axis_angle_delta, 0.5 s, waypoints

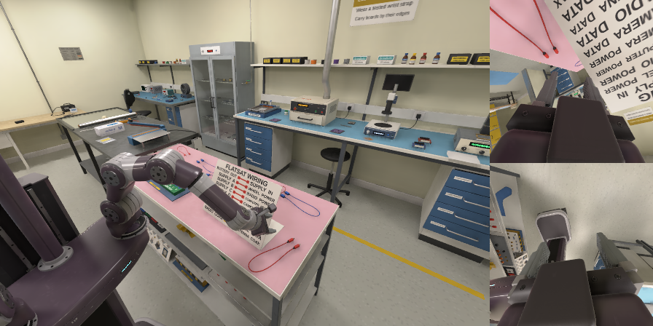R 310 -273 217, 0 0 -100, 0 -100 0, 94. L 556 408 160, 33 68 -66, -46 72 51, 51. Base. Camera 688 -196 773, -32 82 -47, 94 34 -3

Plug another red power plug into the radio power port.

right position: 0.0 0.0 0.0
left position: 8.1 1.4 -7.6; rotation: -0.25 -0.78 0.58 36.9
